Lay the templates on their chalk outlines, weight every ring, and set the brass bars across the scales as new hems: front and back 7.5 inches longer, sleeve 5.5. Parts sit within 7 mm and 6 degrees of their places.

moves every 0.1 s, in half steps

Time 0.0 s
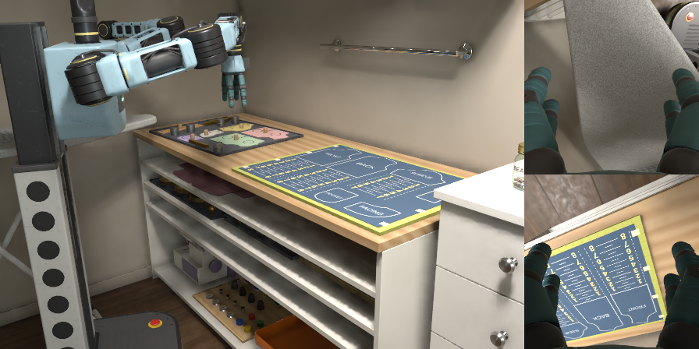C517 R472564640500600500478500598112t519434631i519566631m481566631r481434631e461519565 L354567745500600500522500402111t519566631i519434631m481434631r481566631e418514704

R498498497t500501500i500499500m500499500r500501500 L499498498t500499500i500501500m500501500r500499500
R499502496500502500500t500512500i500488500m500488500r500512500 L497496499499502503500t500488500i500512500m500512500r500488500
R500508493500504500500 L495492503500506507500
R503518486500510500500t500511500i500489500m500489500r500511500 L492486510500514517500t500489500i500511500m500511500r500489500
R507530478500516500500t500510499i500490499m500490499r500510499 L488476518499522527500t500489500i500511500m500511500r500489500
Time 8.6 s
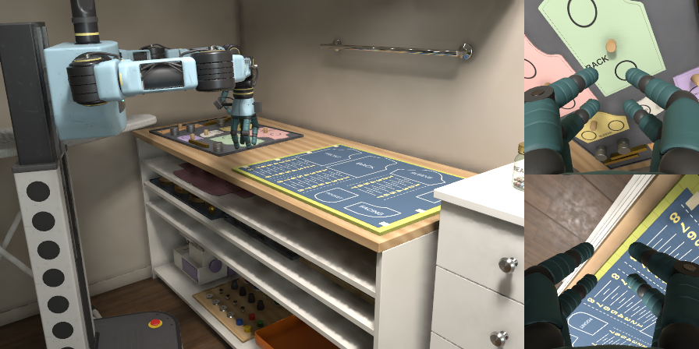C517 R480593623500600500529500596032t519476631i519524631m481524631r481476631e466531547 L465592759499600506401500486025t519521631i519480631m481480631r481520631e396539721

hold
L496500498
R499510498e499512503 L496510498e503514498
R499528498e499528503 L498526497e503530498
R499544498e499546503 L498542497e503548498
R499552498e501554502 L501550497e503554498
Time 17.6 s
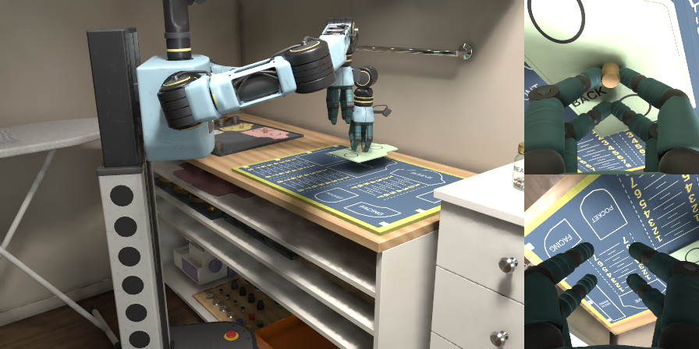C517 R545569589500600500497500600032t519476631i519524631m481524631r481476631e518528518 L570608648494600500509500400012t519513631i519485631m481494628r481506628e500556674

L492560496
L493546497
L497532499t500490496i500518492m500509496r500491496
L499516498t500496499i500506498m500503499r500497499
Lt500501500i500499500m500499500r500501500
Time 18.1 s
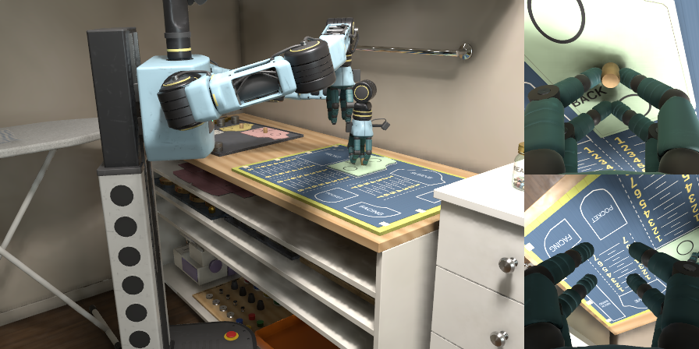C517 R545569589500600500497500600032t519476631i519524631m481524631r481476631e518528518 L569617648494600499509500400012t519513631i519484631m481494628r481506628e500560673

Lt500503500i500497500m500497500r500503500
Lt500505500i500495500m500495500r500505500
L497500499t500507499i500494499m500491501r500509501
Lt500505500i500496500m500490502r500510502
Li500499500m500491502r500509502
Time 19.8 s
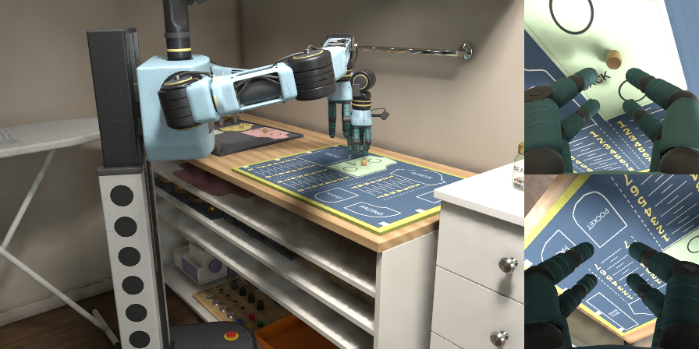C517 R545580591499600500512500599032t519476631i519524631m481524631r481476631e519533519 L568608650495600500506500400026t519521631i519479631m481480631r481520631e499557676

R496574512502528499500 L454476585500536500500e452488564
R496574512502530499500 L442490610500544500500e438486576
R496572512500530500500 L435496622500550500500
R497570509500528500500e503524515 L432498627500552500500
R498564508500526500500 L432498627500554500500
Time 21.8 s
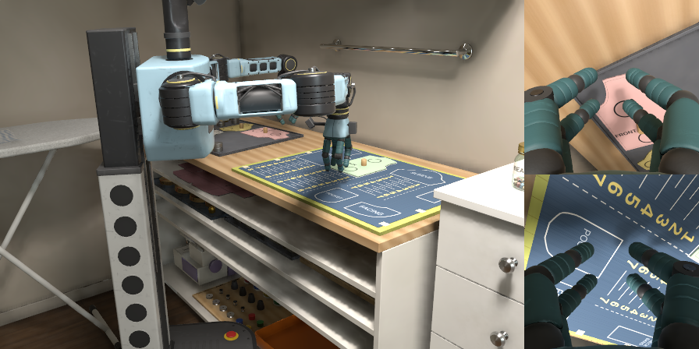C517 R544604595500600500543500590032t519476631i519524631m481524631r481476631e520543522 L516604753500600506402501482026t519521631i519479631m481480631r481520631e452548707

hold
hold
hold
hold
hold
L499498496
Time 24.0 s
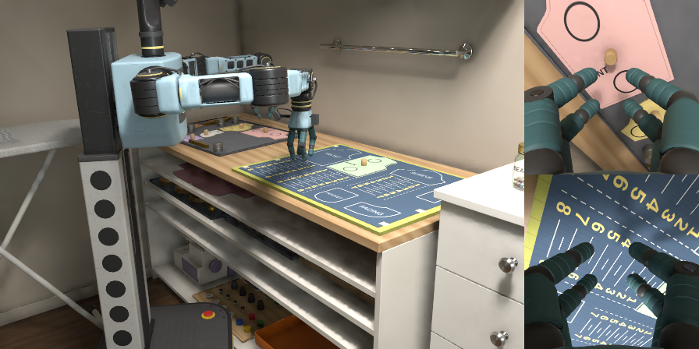C517 R523604626500600500543500590032t519476631i519524631m481524631r481476631e498543552 L495604785500600506401501485026t519521631i519479631m481480631r481520631e431548739

hold
hold
hold
hold
hold
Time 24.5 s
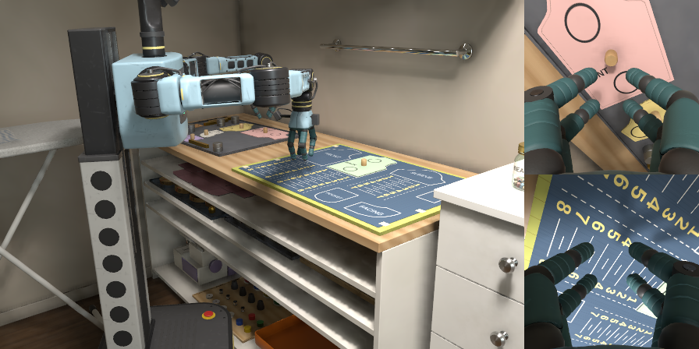C517 R522604626500600500543500590032t519476631i519524631m481524631r481476631e498543553 L494604785500600506401501485026t519521631i519479631m481480631r481520631e431548739

hold
hold
hold
L498524504
L498550508
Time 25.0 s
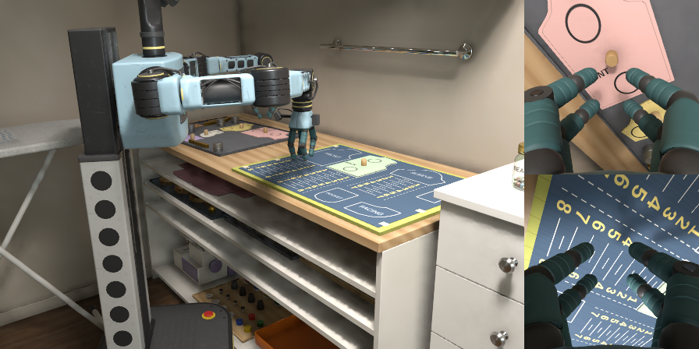C517 R523604626500600500543500590032t519476631i519524631m481524631r481476631e498543553 L495605785500600506401501485026t519521631i519479631m481480631r481520631e431549739

L498568508
L497566507t500495500i500505500m500505500r500495500
L498550501
L497532499t500495500i500505500m500505500r500495500
Lt500495500i500505500m500505500r500495500
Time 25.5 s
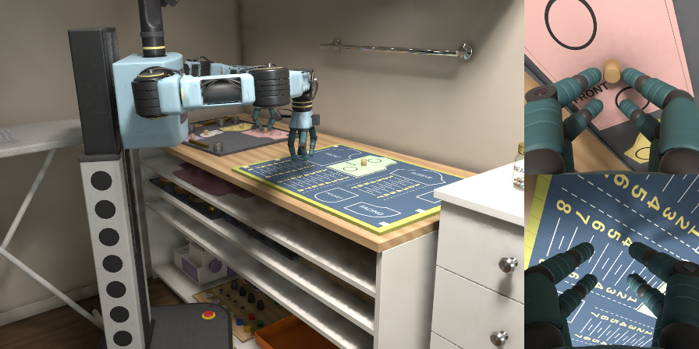C517 R523604626500600500543500590032t519476631i519524631m481524631r481476631e498543553 L495618787500600506401500485017t519517631i519483631m481484631r481516631e433552738

L498504497t500495500i500505500m500505500r500495500
Lt500499500i500500499m500505500r500495500
Lt500496498i500506498m500505498r500496498
Lt500491496i500514494m500511495r500489495
Lt500487494i500522491m500517491r500483491
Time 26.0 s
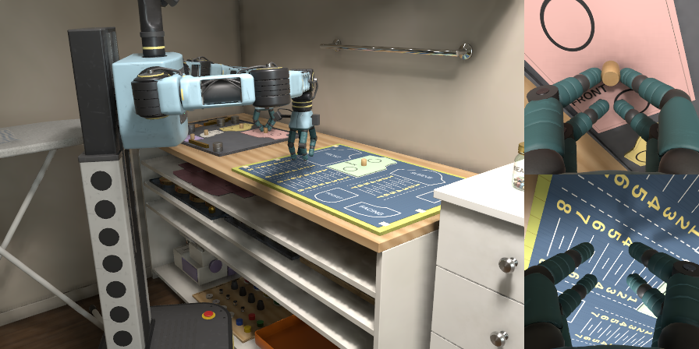C517 R523604626500600500543500590032t519476631i519524631m481524631r481476631e498543553 L495619787500600506401501485013t519514631i519484631m481491630r481509630e433552738

L499492498t500487494i500522490m500515492r500484492
L499482498t500486494i500522490m500513493
L498462497
L498446494
L505434482500494500500
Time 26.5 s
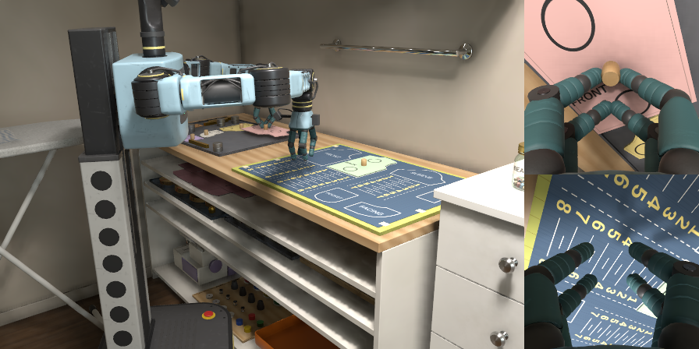C517 R523604626500600500543500590032t519476631i519524631m481524631r481476631e498543553 L495614786500600506401501485012t519513630i519485631m481494628r481505628e433551738

L513436467500486500500
L530454434500474500500
L544474402500462500500
L558490373500450500500
L564496359499444498500
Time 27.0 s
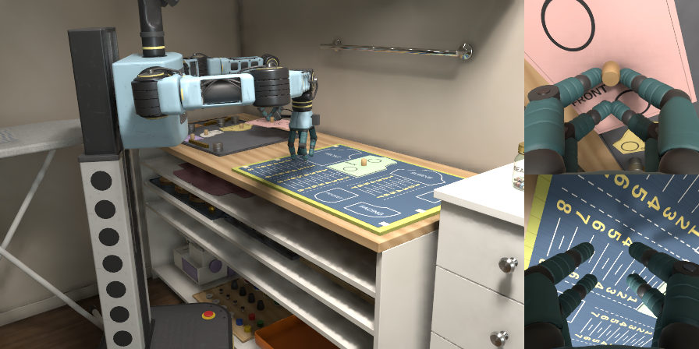C517 R523604626500600500543500590032t519476631i519524631m481524631r481476631e498543553 L502605771498600507407501464012t519513630i519485631m481494628r481505628e432549738

L568498352497440499500
L567496350497440499500e554514487
L569496349497440499500e562516481
L569496349499440498500e571518476
L569496349499440498500e582520468
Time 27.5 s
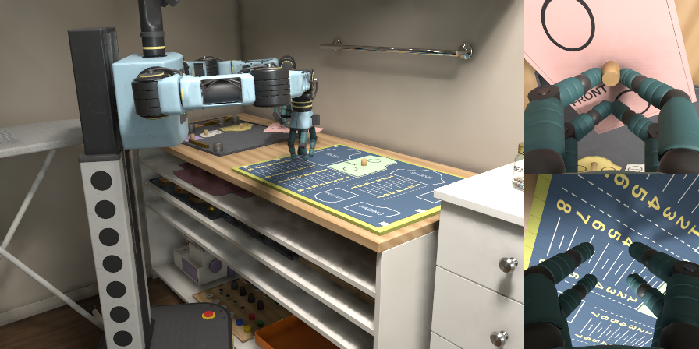C517 R523604626500600500543500590032t519476631i519524631m481524631r481476631e498543553 L517605739496600505431501427012t519513630i519485631m481494628r481505628e442552735

L568496352499440498500e585518461
L568496352499440498500
L568496352499440498500
L568496352499440498500
L566496353499440498500
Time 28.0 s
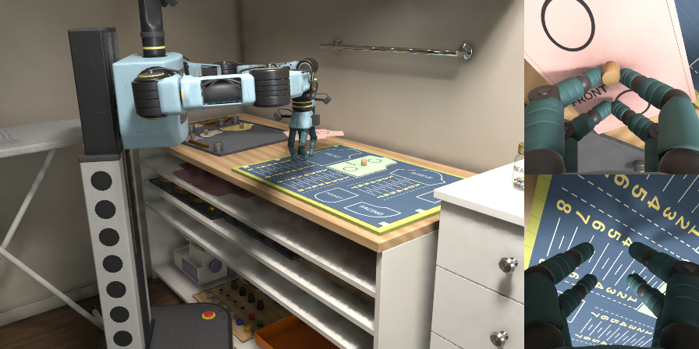C517 R523604626500600500543500590032t519476631i519524631m481524631r481476631e498543553 L532604707495600503470501404012t519513630i519485631m481494628r481505628e461556725

L561496359499442498500
L556496372499448498500
L543496400499460498500e556498433
L529498432499472498500
L514498464
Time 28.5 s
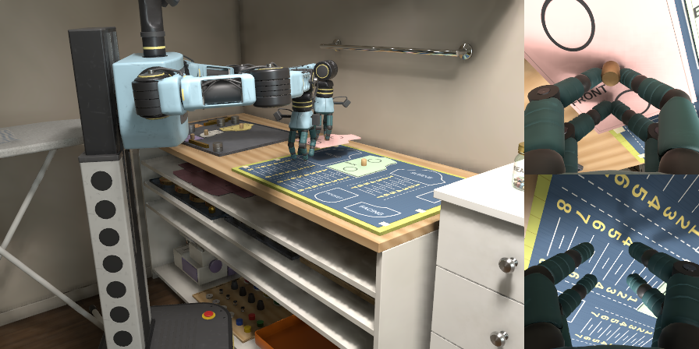C517 R523604626500600500543500590032t519476631i519524631m481524631r481476631e498542553 L544604682494600500506500400012t519513630i519485631m481494628r481505628e476558709

hold
hold
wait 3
L497498499
hold
hold
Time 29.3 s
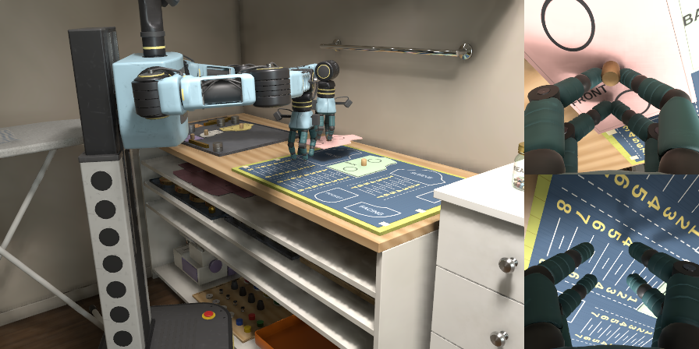C517 R523604626500600500543500590032t519476631i519524631m481524631r481476631e498542553 L545604680495600500508500400012t519513630i519485631m481494628r481505628e477558708

L496522501
L494544502
L493560500
L494560499
L496546498
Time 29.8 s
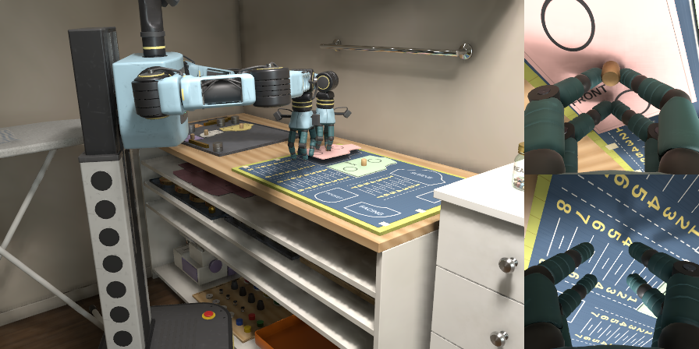C517 R523604626500600500543500590032t519476631i519524631m481524631r481476631e498542553 L544614680494600499508500400012t519513630i519485631m481494628r481505628e476561708

L496532498t500490496i500517492m500510495r500490495
L496516498t500497499i500506498m500503499r500497499
Lt500501500i500499500m500499500r500501500
Lt500503500i500497500m500497500r500503500
Lt500505500i500495500m500495500r500505500
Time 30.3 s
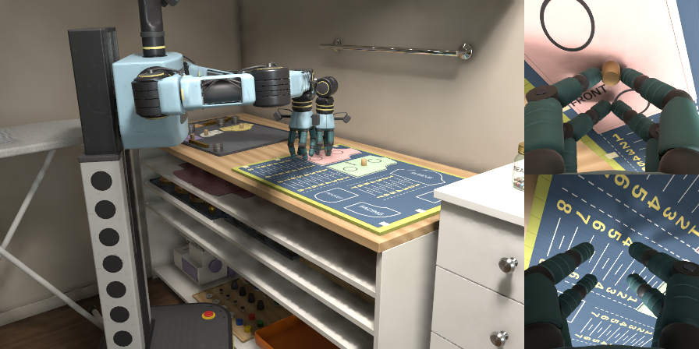C517 R523604626500600500543500590032t519476631i519524631m481524631r481476631e498542553 L544617680495600500508500400017t519516631i519483631m481492629r481508629e475563708

Lt500506500i500494500m500490501r500510501
Lt500504500i500496500m500490502r500511502
Li500499500m500491502r500509502
hold
Lr500503501
hold
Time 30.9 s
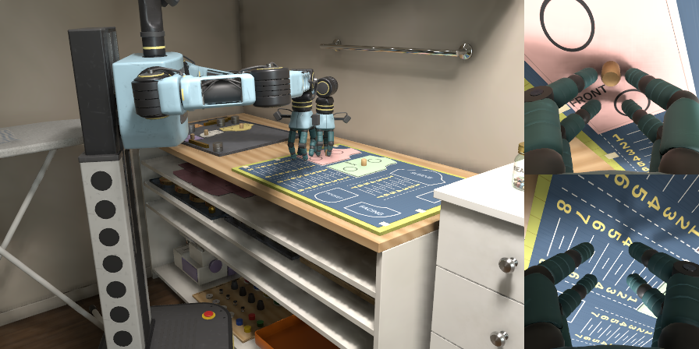C517 R523604626500600500543500590032t519476631i519524631m481524631r481476631e498542553 L544617680495600500508500400025t519520631i519479631m481480631r481519631e475563708

hold
R499498488 L499492498r500501500
R500498476 L499484498m500499500
R502500450 L499468498
R503500430 L496452501
R505500412 L490442510500506500500
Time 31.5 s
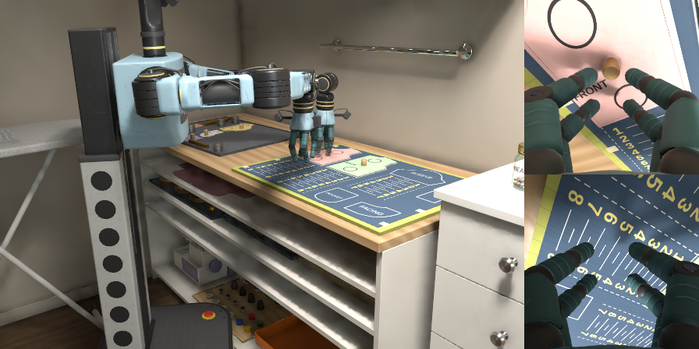C517 R523604619500600501543500590032t519476631i519524631m481524631r481476631e498543546 L544613681495600499508500400025t519520631i519479631m481480631r481520631e475562709

R505498402 L483440524502514499500
R505500397e480496414 L467456551502528499500e472478544
R505500397 L451478577503540498500
R505500397 L438492601503550498500
R506498399 L430496611503556498500
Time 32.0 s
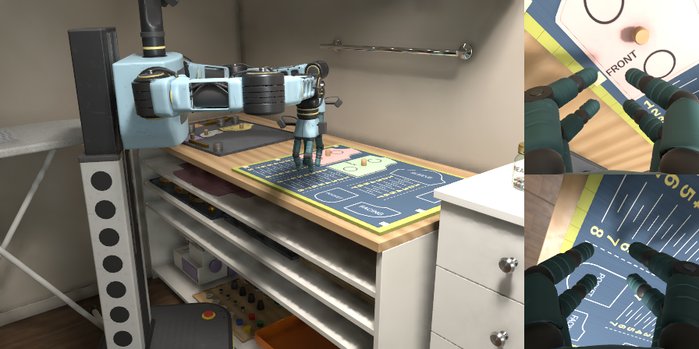C517 R525604599500600501543499590032t519476631i519524631m481524631r481476631e493542527 L538605690496600502490501400025t519520631i519479631m481479631r481520631e467558719

R505498397 L428496615503560498500
R505500397 L429496616503562498500
R505500397e458498434 L429498616506562498500
R506500399e457496440 L429496616506562498500
R507500403 L428496617507562500500
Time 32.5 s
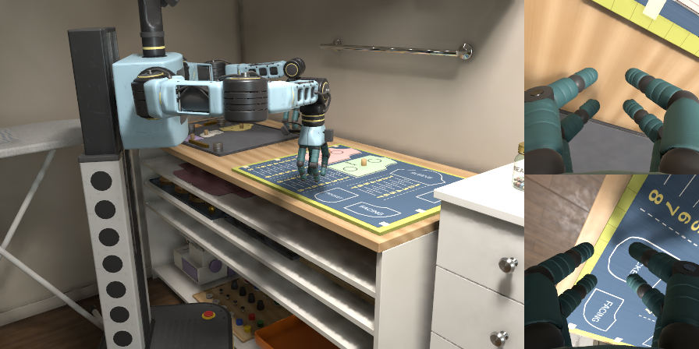C517 R526604575500600501543499590032t519476631i519524631m481524631r481476631e484542511 L522605718501600506443506418025t519520631i519479631m481479631r481520631e447555734

R505500412 L428496617507562500500
R504500432 L429498616508560502500
R502498453 L429498616508560502500
R502500474 L429496616508560502500
L429496616508562502500
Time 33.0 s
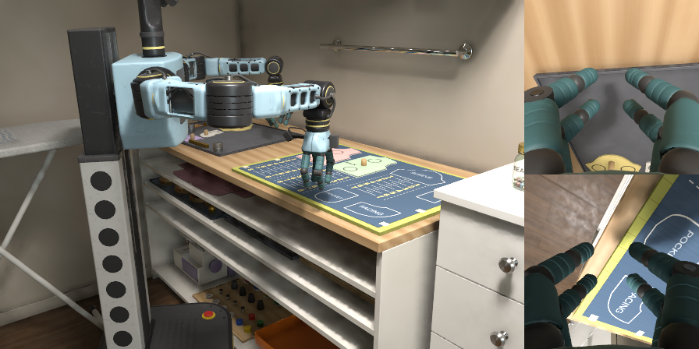C517 R527604561500600501543499590032t519476631i519524631m481524631r481476631e477543503 L507604745505599510413509452025t519520631i519479631m481479631r481520631e427548739

L429496616511562502500
L429496616511562502500
R497498499 L428496615511562502500
L428494615512560504500
L429494616512560504500e463488496
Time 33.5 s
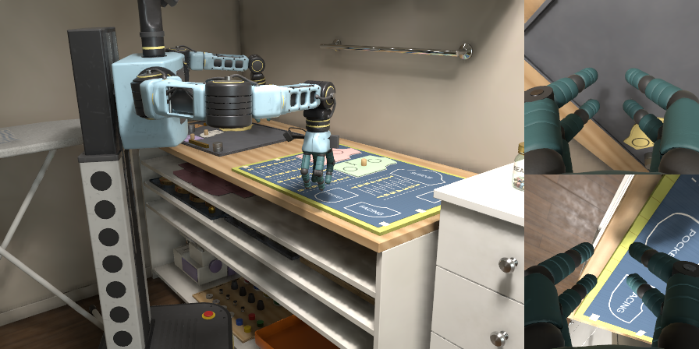C517 R527604561500600500543500590032t519476631i519524631m481524631r481476631e477543503 L492604770509599514401510497025t519520631i519479631m481479631r481520631e414541739

L429496616513560505500e473498496
R499500498 L429496616513562505500e481500496
L428496615513560505500
L432496610513558505500
L438496598513552505500
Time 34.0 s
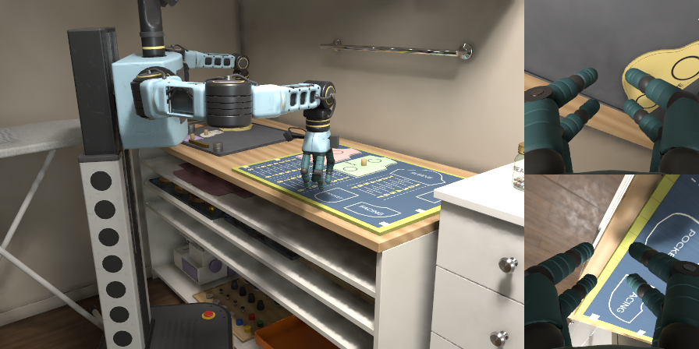C517 R527604561500600500543500590032t519476631i519524631m481524631r481476631e477543503 L476603796513598517409505542025t519520631i519479631m481479631r481520631e410541739

L453498576512540504500
L469496550509528503500
L484498526
hold
hold
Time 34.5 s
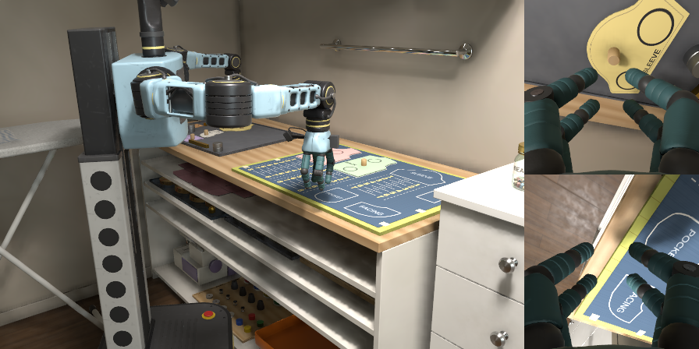C517 R527604561500600500543500590032t519476631i519524631m481524631r481476631e477543503 L470603808515597520420500560025t519520631i519479631m481479631r481520631e412542739

hold
hold
hold
L499496496
hold
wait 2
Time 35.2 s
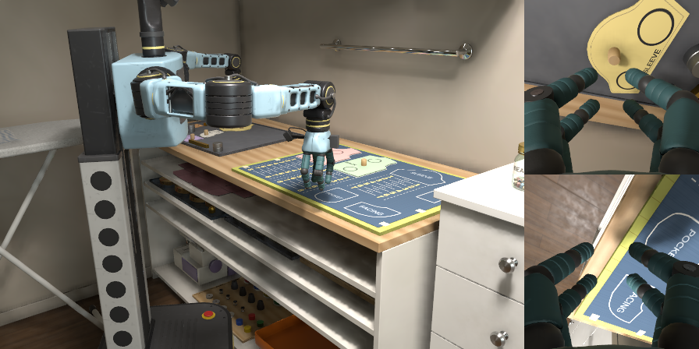C517 R527604561500600500543500590032t519476631i519524631m481524631r481476631e477543503 L470603808515597520420500560025t519520631i519479631m481479631r481520631e412542739

L503526508
L507552517
L511568519
L509566516t500496500i500505500m500504500r500495500
L506550508
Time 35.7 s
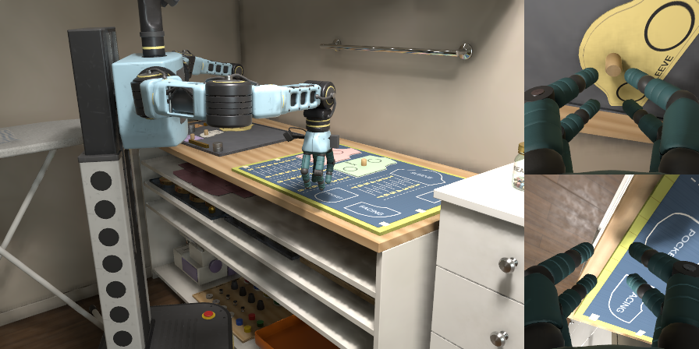C517 R527604561500600500543500590032t519476631i519524631m481524631r481476631e477543503 L472614811515597519420500560021t519519631i519481631m481481631r481519631e418545739

L501532502t500496500i500505500m500504500
L499514498t500496500i500505500m500504500r500495500
Lt500496500i500505500m500504500r500495500
L499500498t500501500i500499500m500504500r500495500
Li500499500m500504500r500496500
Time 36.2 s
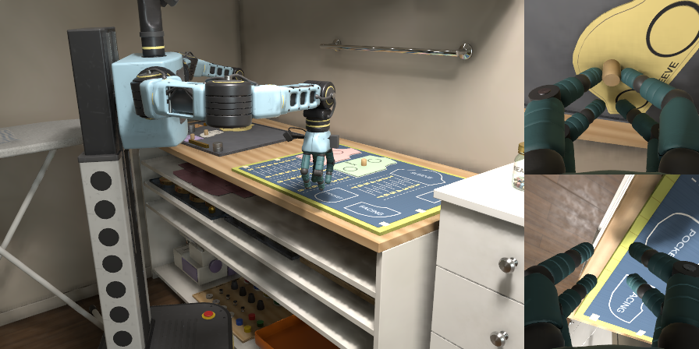C517 R527604561500600500543500590032t519476631i519524631m481524631r481476631e477543503 L472618811515597520420500560016t519516631i519484632m481486631r481512631e420547739

Lm500504500
Lt500496499i500508498m500504499r500496498
Lt500490497i500516494m500511495r500489494
Lt500485494i500522490m500517491r500482490
Li500521490
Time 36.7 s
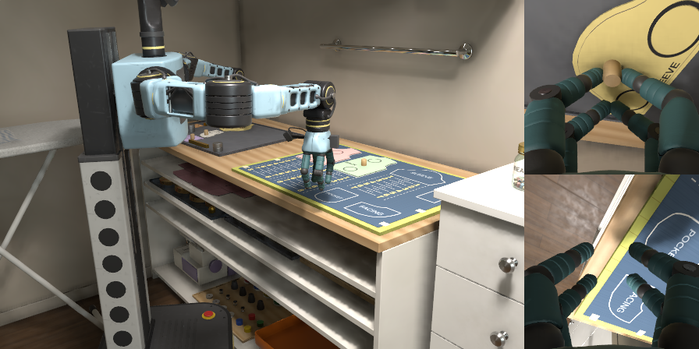C517 R527604561500600500543500590032t519476631i519524631m481524631r481476631e477543503 L472618811515597520420500560012t519515630i519486631m481493628r481505628e420547739

hold
Li500521490
R493500497 L499492498
R489500498 L499484498
R478498496 L499466498
R466498497 L498450497
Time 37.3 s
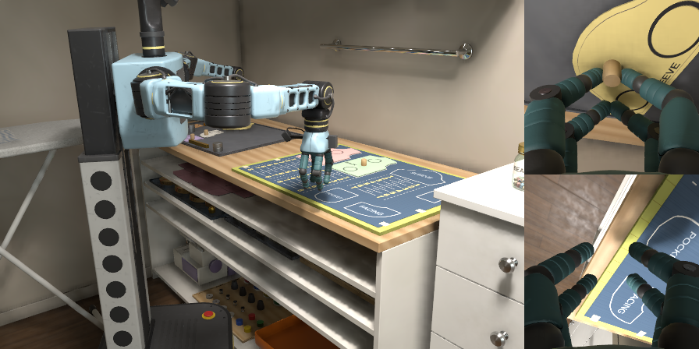C517 R526604561500600500543500590032t519476631i519524631m481524631r481476631e476543502 L472616811515597520420500559012t519514630i519486631m481494628r481505628e420546739

R458498495 L505440489500494500500
R458498495 L513438479500488500500
R466498497 L529454461500474500500
R474500498 L543474442500460500500
L558490426500448500500
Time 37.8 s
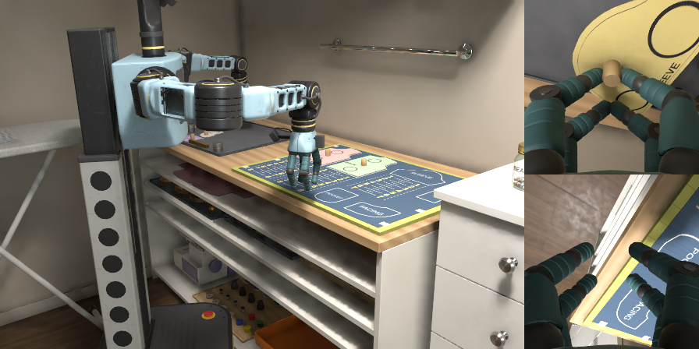C517 R518604560500600500543500590032t519476631i519524631m481524631r481476631e472543499 L476605806512597522412500548012t519514630i519486631m481494628r481505628e416543739

R493500497 L566494416500442500500
L569496414500440500500
L568496412500438500500
L570496411499438498500
L570496411499438498500
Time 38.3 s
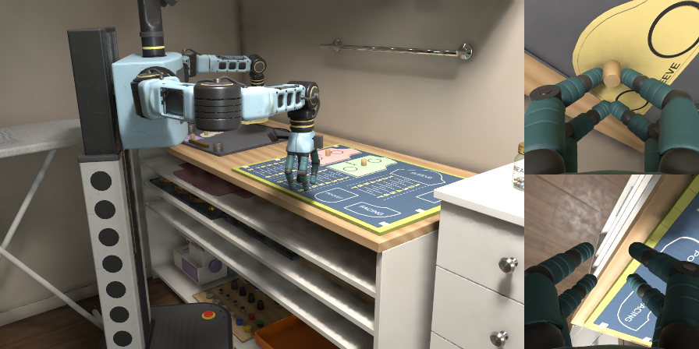C517 R517604560500600500543500590032t519476631i519524631m481524631r481476631e472543499 L491604787501597525400500505012t519514630i519486631m481494628r481505628e422546739

L571496413499438498500
L571496413500438500500
L569496414500436500500
L568494412500436500500
L568494412502438499500e587514475
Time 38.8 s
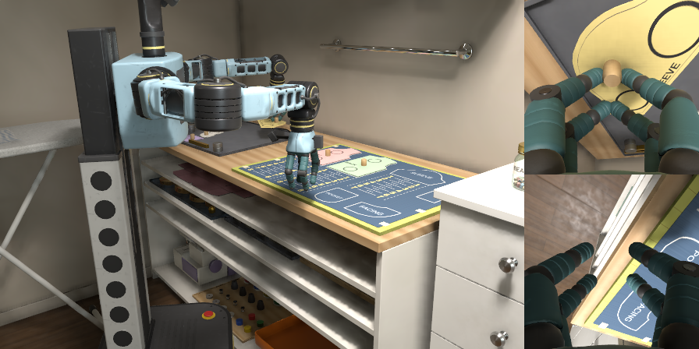C517 R518604560500600500543500590032t519476631i519524631m481524631r481476631e472543499 L507604769490597522409500459012t519514630i519486631m481494628r481505628e438551737

L568496412500438500500
L569496414502438499500
L569496414499438498500
L566496416499442498500
L561494422499446498500
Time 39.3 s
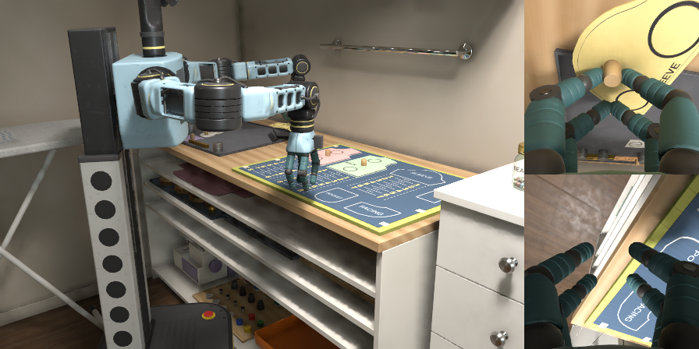C517 R518604560500600500543500590032t519476631i519524631m481524631r481476631e472543499 L522603750481597515438500422012t519514630i519486631m481494628r481505628e457554728

L546496440502458499500
L529496458502470499500
L514498478
L505498489
hold
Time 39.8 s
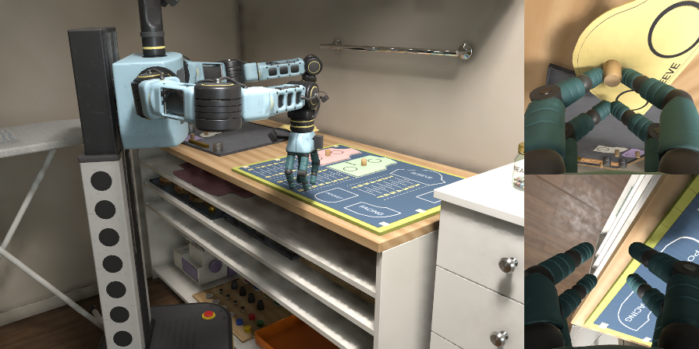C517 R517604560500600500543500590032t519476631i519524631m481524631r481476631e472543499 L529603741478597511456500410012t519514630i519486631m481494628r481505628e465554722

L497498499500500500500
L497498499
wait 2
B503494498
B510483493
B517470488
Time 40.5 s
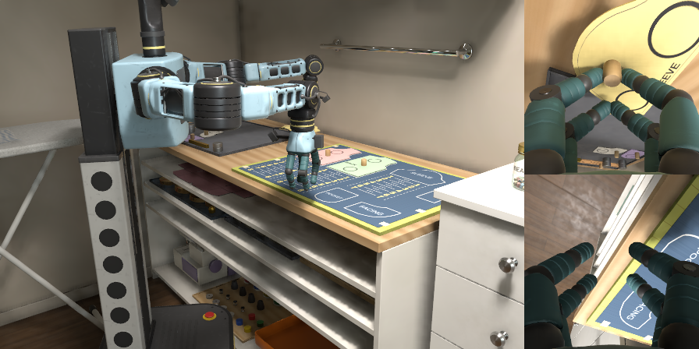C517 R518603558500600500544500590032t519476631i519524631m481524631r481476631e473543495 L531603738478597511455500411012t519514630i519486631m481494628r481505628e468554719

B523459483
B527451480
B530446478
B530446478
B528450480
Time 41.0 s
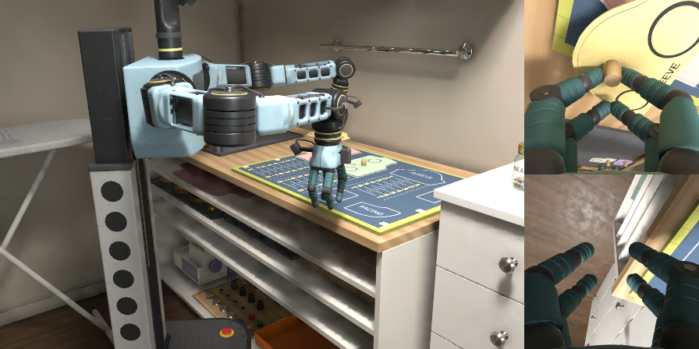C517 R530604524500600500551500586032t519476631i519524631m481524631r481476631e480543467 L556603703479597513449500414012t519514630i519486631m481494628r481505628e491554690

B524457482
B518466486
B511479491
B505491496
B507493496
